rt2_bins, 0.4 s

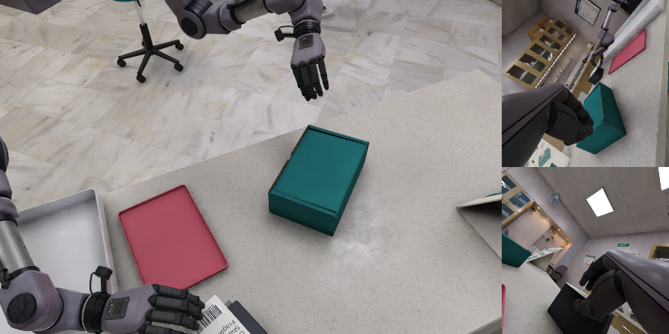R 640 -426 841, 75 36 -56, 50 24 83, 24, tips 15 27 124, 22 67 125, 5 67 125, -13 67 122, -32 67 109. L 609 135 893, 44 -27 -86, -16 92 -37, 0, tips 15 -41 124, 21 -51 125, 5 -50 125, -11 -51 122, -29 -52 110. Base. Camera 882 -565 1487, -36 55 -75, 87 49 -6

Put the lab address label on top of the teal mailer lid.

0 128 128 128 128 128 128 226 128 133 128 128 122 128 128 122 128 128 122 128 129 122 128 128 128 128 128 128 128 254 128 128 128 128 128 128 128 128 128 128 128 128 128 128 128 128 128 128
